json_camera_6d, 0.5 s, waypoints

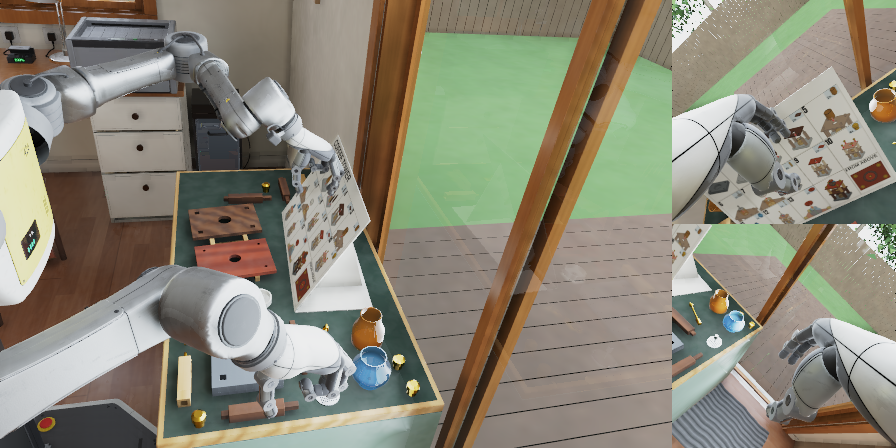R -48 222 658, -10 82 57, 88 -19 43, 66, tips 12 10 134, 26 92 136, 6 92 135, -11 44 71. L -49 -83 1170, -8 82 57, -98 4 -20, 55, tips 13 -16 134, 26 -86 136, 6 -87 135, -11 -43 72. Base. Camera 866, 9 -82 -57
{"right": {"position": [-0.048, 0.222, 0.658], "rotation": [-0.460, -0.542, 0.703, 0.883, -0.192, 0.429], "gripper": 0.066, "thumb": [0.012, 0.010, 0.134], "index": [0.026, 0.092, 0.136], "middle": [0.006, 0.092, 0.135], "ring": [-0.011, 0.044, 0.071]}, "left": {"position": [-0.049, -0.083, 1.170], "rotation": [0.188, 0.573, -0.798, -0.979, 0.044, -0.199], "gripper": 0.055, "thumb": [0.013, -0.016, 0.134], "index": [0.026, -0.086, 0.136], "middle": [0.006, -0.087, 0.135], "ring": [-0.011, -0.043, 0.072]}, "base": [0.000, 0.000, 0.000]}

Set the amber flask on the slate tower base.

{"right": {"position": [0.023, 0.193, 0.796], "rotation": [-0.706, -0.457, 0.541, 0.703, -0.353, 0.618], "gripper": 0.065, "thumb": [0.012, 0.010, 0.134], "index": [0.026, 0.092, 0.135], "middle": [0.007, 0.092, 0.135], "ring": [-0.011, 0.043, 0.071]}, "left": {"position": [-0.095, -0.137, 1.316], "rotation": [0.084, 0.593, -0.801, -0.996, 0.078, -0.046], "gripper": 0.040, "thumb": [0.014, -0.023, 0.134], "index": [0.025, -0.079, 0.135], "middle": [0.006, -0.078, 0.135], "ring": [-0.010, -0.043, 0.072]}, "base": [0.000, 0.000, 0.000]}
